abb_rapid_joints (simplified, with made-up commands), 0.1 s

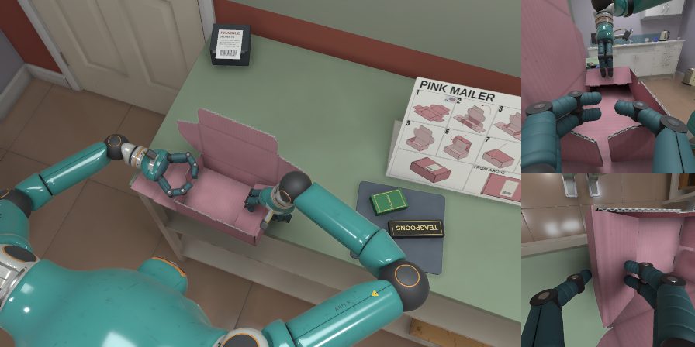R joints 83 66 -72 114 90 -62 -21, 440 -122 63, 3 34 -94, 8 94 34, 45, tips 0 -32 146, 12 30 146, -12 30 146. L joints 41 49 -35 89 140 -60 -10, 449 77 82, -5 -99 -11, -99 6 -13, 16, tips 0 17 130, 12 -16 130, -12 -16 130. Torso joints 449. Base. Camera 10 -302 1232, 41 17 -90, 35 -94 -2
T_ROB_R: MoveAbsJ [82.9,66.1,-72.4,113.7,90.4,-62.2,-21.3], v10, fine, tool0;
T_ROB_R: g_MoveTo 45.4;
T_ROB_R: Set_thumb [0.0,-32.2,145.8];
T_ROB_R: Set_index [11.5,30.4,146.0];
T_ROB_R: Set_middle [-11.5,30.2,145.7];
T_ROB_L: MoveAbsJ [41.1,49.2,-34.6,88.7,139.7,-59.9,-10.0], v10, fine, tool0;
T_ROB_L: g_MoveTo 15.9;
T_ROB_L: Set_thumb [0.0,17.0,130.1];
T_ROB_L: Set_index [11.5,-16.3,130.2];
T_ROB_L: Set_middle [-11.5,-15.8,130.0];
Set_torso [449.4];
Set_base [0.0,0.0,0.0];

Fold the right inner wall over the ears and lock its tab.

T_ROB_R: MoveAbsJ [87.7,59.8,-76.2,111.3,86.3,-71.1,-15.0], v300, fine, tool0;
T_ROB_R: g_MoveTo 45.2;
T_ROB_R: Set_thumb [0.0,-31.8,145.4];
T_ROB_R: Set_index [11.5,30.2,147.3];
T_ROB_R: Set_middle [-11.5,29.7,147.3];
T_ROB_L: MoveAbsJ [40.2,48.2,-34.4,87.6,139.6,-60.6,-12.1], v150, fine, tool0;
T_ROB_L: g_MoveTo 18.0;
T_ROB_L: Set_thumb [0.0,18.9,130.1];
T_ROB_L: Set_index [11.5,-16.4,130.2];
T_ROB_L: Set_middle [-11.5,-16.1,130.0];
Set_torso [448.1];
Set_base [0.2,0.1,0.0];
